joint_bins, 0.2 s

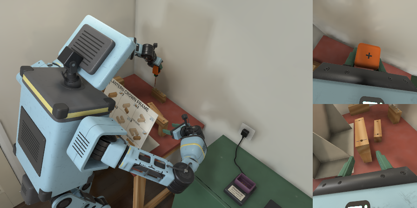R joints 75 53 -67 87 -50 60 -80, 512 -192 94, 1 87 -50, 100 -1 0, 64. L joints 126 17 -113 62 -104 61 -114, 741 170 245, 62 14 -77, 22 -98 0, 42. Torso joints 460. Base. Camera -239 -782 1072, 55 52 -65, 73 -67 8

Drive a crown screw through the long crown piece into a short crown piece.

126 122 126 129 123 121 131 149 128 128 128 128 128 128 128 74 128 128 128 128
